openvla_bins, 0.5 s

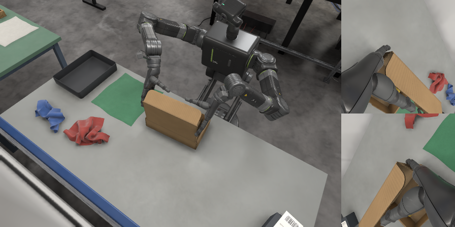R -50 -73 1032, 54 83 -12, -67 52 53, 96, tips 20 -13 123, 26 144 97, 2 154 102, -18 148 93, -39 123 85. L 82 -4 987, -91 2 42, -13 -96 -23, 96, tips 20 13 123, 27 -143 96, 5 -154 101, -17 -146 96, -37 -124 85. Base. Camera 1883, 3 -59 -80

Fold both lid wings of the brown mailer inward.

112 117 136 128 128 128 255 128 128 128 128 128 128 134 132 123 129 126 130 130 125 133 147 137 123 128 128 128 255 128 128 128 128 128 128 127 128 128 128 127 127 128 127 127 128 128 128
